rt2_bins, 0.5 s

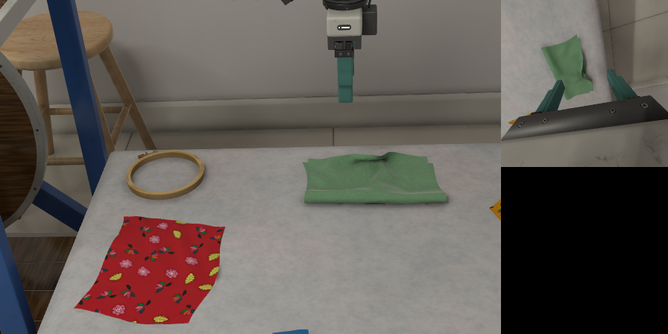R 806 -17 669, 0 -6 -100, 4 100 -6, 80. Camera 796 -1095 1251, -11 82 -56, 99 8 -8

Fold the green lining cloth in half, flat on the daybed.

0 122 130 138 137 127 128 70
